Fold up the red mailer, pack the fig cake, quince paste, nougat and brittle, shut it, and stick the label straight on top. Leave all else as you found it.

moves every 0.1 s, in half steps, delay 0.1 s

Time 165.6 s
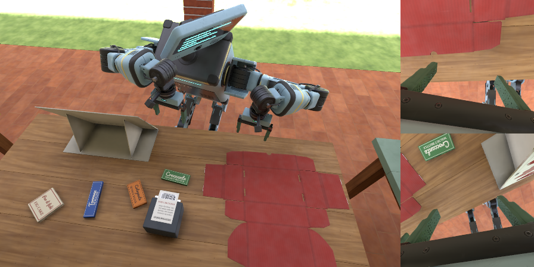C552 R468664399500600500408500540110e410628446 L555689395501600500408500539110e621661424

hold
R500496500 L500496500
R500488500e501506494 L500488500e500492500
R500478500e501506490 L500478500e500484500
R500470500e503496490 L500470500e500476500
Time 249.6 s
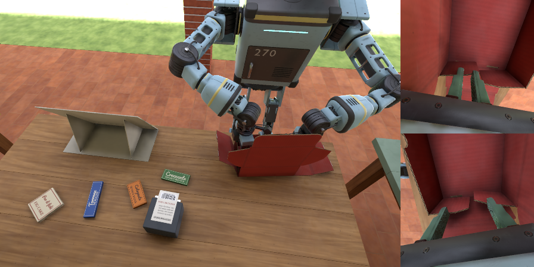C552 R542697382499600500513501401073e484615423 L600699373500600498506502600016e671633401

R499512490
R499510492
R501510492500500500500
R499512492500500500495
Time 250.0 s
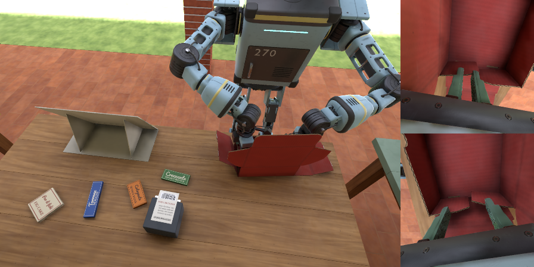C552 R541698381500600500513500401067e484615423 L600699374500600498506502600016e671633401

R499514494
R501518494
R501522494
R499526494
hold
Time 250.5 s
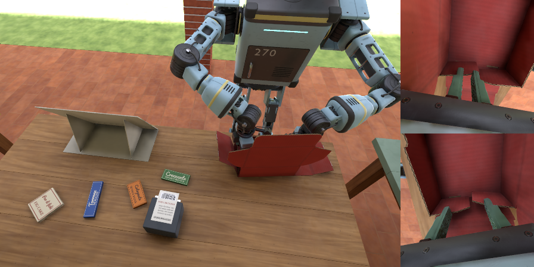C552 R541698381499600501513501401063e485615422 L600699374500600498505502600016e671633401

hold
L510516497
L510502499504500498484
R498526496 L513486507
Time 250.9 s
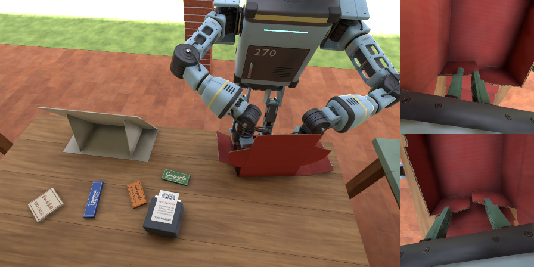C552 R541698381499600502513502401063e485616422 L600699374500600498506502600017e671633401

L516476520504498498500
L533480535e539484510
R501526494496500498508 L549502551e558492520
R500526496e502506500 L546540543
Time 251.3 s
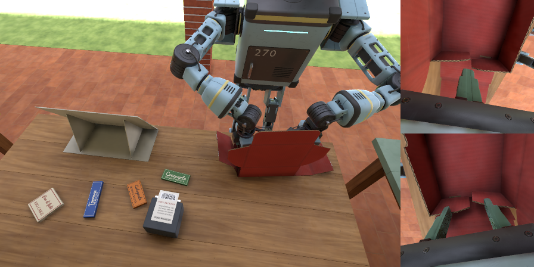C552 R542698380500600501513501401068e485615422 L608695382500600499505501600000e681631403

L526570523
L493556505
L470528499
L464510496
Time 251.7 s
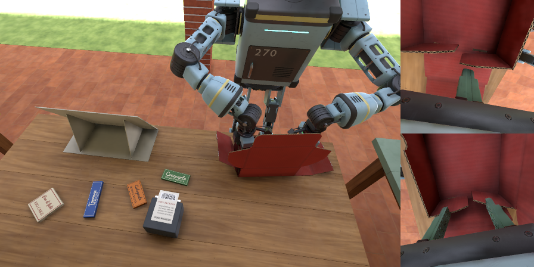C552 R542698380500600499513499401069e484614422 L608705385500600500505500600000e681636405

L468504497
L482502496
L496502496
L520502496
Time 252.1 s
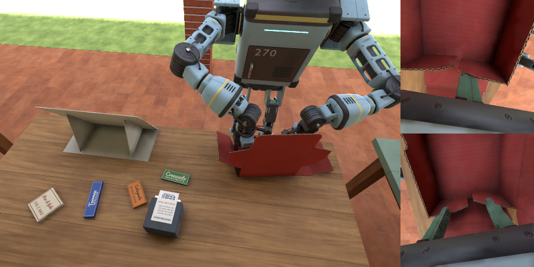C552 R542698380500600498513498401069e484614423 L604706385501600500505500600000e677637404

L538500498502498502500
L540494498503486508500
L532488497505474515500
L528484497506470519500
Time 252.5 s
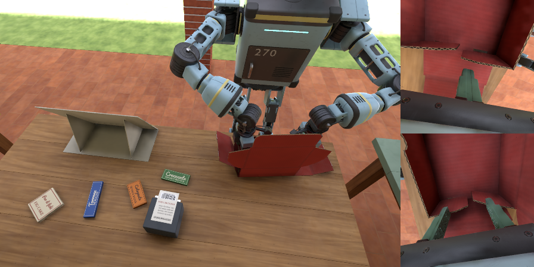C552 R542698380500600498513498401069e484614423 L612704386496600501498499600000e684636407

L526484499508470519500
L526484497508470519500
L526484497508468519500
L528486499508468519500
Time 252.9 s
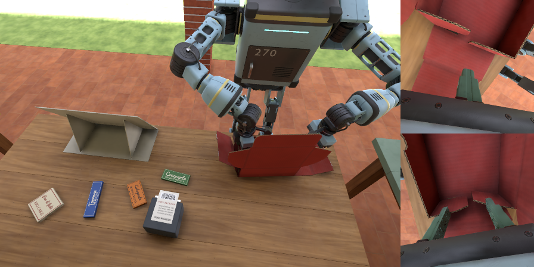C552 R542698380500600498513498401069e484614423 L619700386479598503472491595000e699635415

L528486499506470519500
L528492499506468519500e547488537
L530498499508468519500
L532502497508470519500
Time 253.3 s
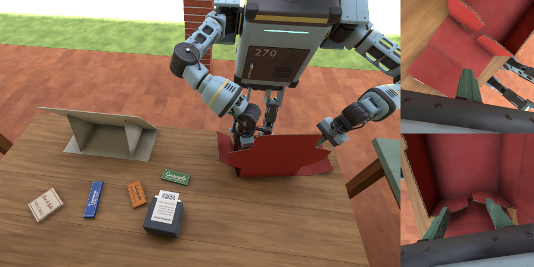C552 R542698380500600498513498401069e484615422 L625698386464593501451481585000e710633424

L532504497506470519500
L532506499506468519500
L532506501508468519500
L530506501508470519500
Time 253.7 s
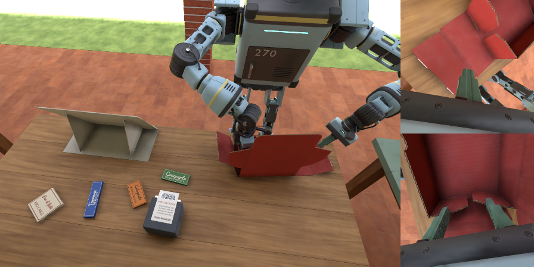C552 R542698380500600498513498401069e484615422 L632698387453588496438470572000e716632432

L532506499506468519500
L532506499506468519500
L532506499506468519500
L532506499506470519500
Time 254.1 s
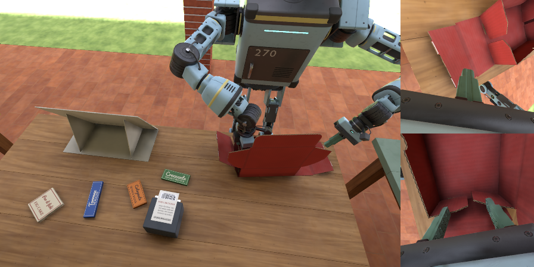C552 R542698380500600498513498401069e484615422 L640699388442580486427456551000e724629444

L532506499506470519500
L532506499508468519500
L530510501508470519500
L526528501505476515500
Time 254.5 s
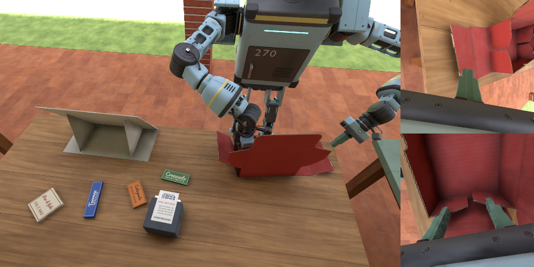C552 R542698380500600498513498401069e484615422 L647700388435572475424443531000e728625452

L516550498503480510500
L494568497
L472576497502498502500e479544470
L448550495e476532459
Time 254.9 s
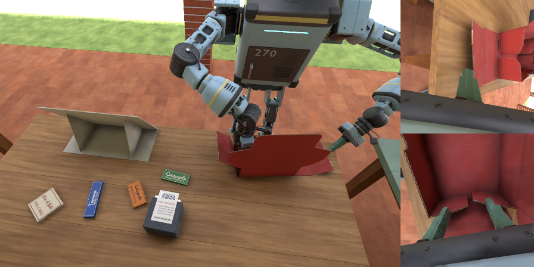C552 R542698380500600498513498401069e484615422 L647714389434569471425438524000e726631450

L432516495
L430498495
L444490496508500501500
L456482496514502501500
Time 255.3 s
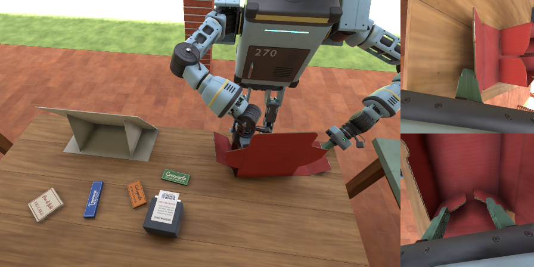C552 R542698380499600500513500401071e484614422 L636714388434569471425438523000e723634444

L461470492516502502500
L465460488516500502500
L467450489516500502500
L463450490518502504516
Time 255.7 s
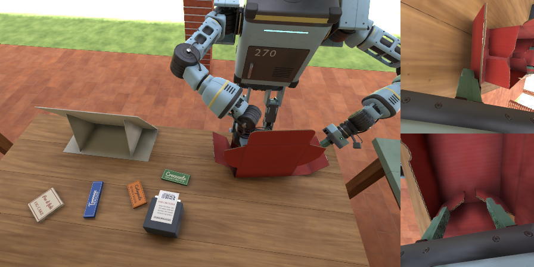C552 R542698380499600501513501401071e485615422 L627705387433571480426434515000e720634439

L459458488520502504500
L463470488518500502500
L479486492510500501500
L492496495
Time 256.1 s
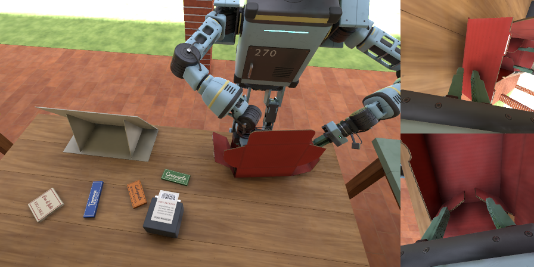C552 R542698380499600501513501401071e485615422 L620698385432572489427432508016e717634434

hold
hold
L498502496
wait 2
R494526503
R488524503
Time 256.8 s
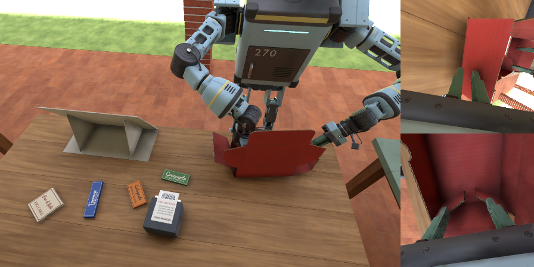C552 R542698380499600501513501401071e485615422 L620698385431572489427432507016e717634433

R482524502
R480524502
R478524504
R478524504
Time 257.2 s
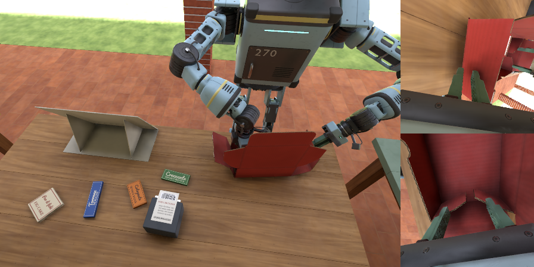C552 R540698380500600500513500401069e483615424 L620698385431572489427432507016e717634433

R481526504
hold
hold
hold
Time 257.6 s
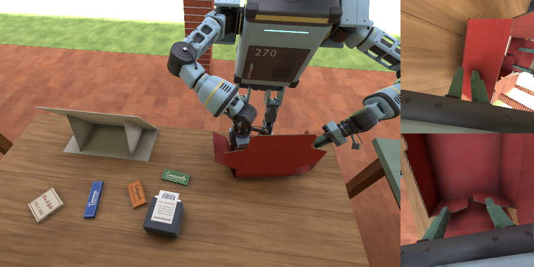C552 R538698380501600499513499401069e482615424 L620698385431572489427432507016e717634433

R494526503 L482502496e491500487
R496526504 L467502493502500500518e482504476
L457498490508500501500e475508469
L455494487514500501522
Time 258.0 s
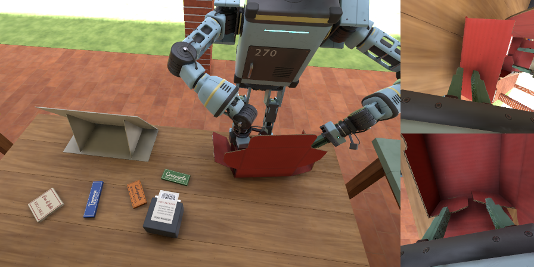C552 R538698380500600499513499401069e482615424 L617698385431572489428431507024e715634431

L455496487516500502500
L457502490516500502500
L457504490510498501500
L459504488504498500491
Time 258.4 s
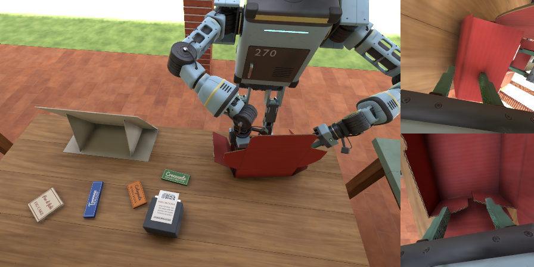C552 R538698380500600499513499401069e482614424 L607697383430571498429430499046e707637423

L465508490500498496500
L473512493501498490491
L478512496502500482500
L484514498501500474495
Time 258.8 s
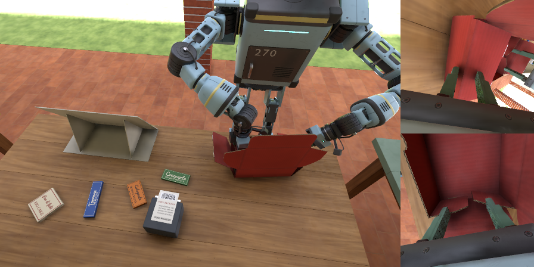C552 R538698380500600499513499401069e482614424 L600697382431573498427431499031e703638419

L490516499501500468500e462478462
L494516499502500462494
L498518500502500460497
L498522500502500462497
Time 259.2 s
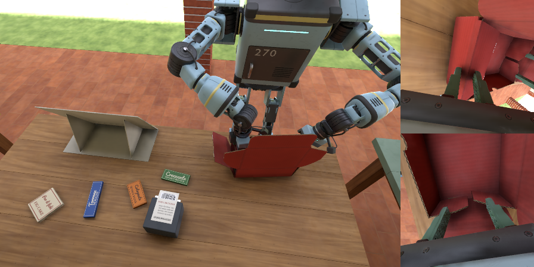C552 R538698380500600499513499401069e482614424 L598699382449586498414449498022e695633412

L500528498502500462497
L500530498502500462500
L504532498504500464497
L502528498501500468500
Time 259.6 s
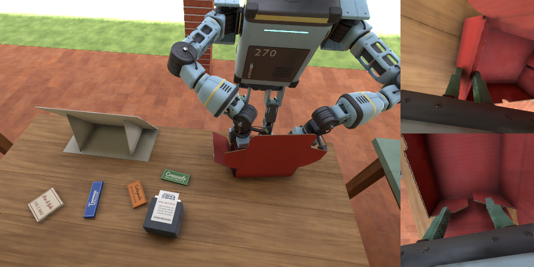C552 R538698379500600499513499401069e482614424 L597702382474597499403474498021e683631405

L506528499501500470500
L508528501503500472512
L503534506515500475500
L498536516524500478523
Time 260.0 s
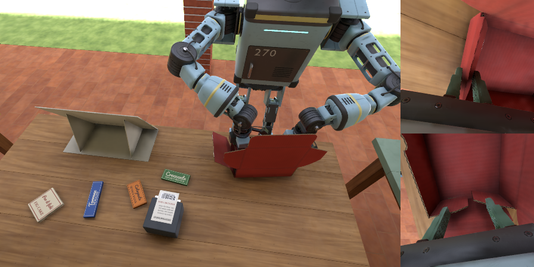C552 R538698379500600499513499401069e482614424 L597705382494600499400494498021e672631400

L493530525530502481500e444512492
L495524530532504481500
L501518532532504485500
L505512531531502491488
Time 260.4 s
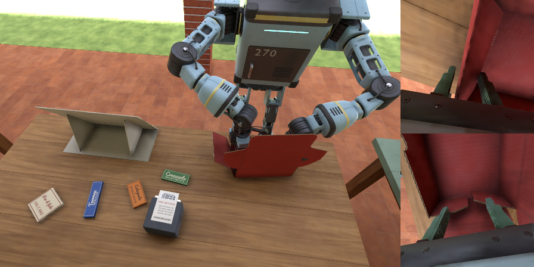C552 R538698379500600499513499401069e482614424 L596711387509598520400509500045e660634399

L508506521524500496500
L511502511514500501481
L512502505508500505500
L508502503504498504490
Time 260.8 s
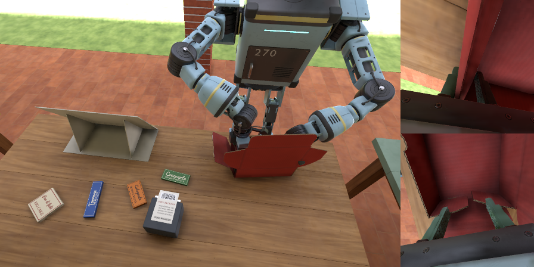C552 R538698379500600499514499401069e482614424 L597712392510593536400510502026e659637400

L512502501501496506490
L512502501501496508490
L514502499501496506491
L516502500502496504493
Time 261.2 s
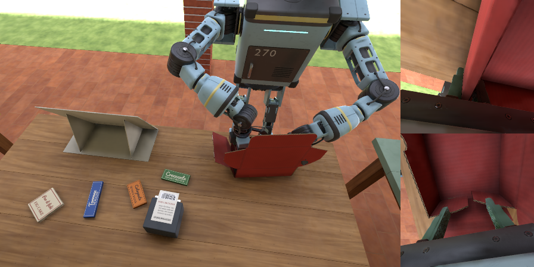C552 R538698380500600499514499401069e482614424 L598712392502593537400503499014e663637400

hold
L512504499502500498500
L506510499
L502520498
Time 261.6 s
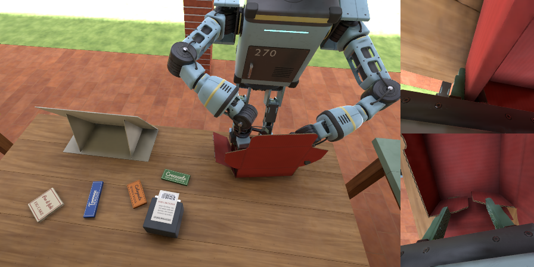C552 R539698380501600499513499401069e482614424 L599712392499593537400500498010e666638401

L502526498
L502534498
L502538498
L502540498
